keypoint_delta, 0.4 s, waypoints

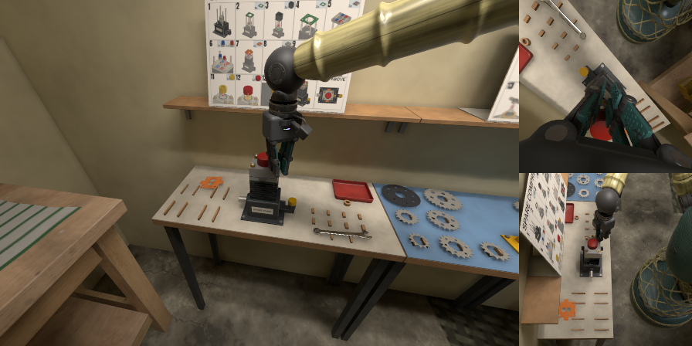R 51 289 447, -1 100 1, -94 -1 -35, 12. Camera 509, 0 57 82, 100 0 0

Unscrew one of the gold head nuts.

R514500512478500509523501494
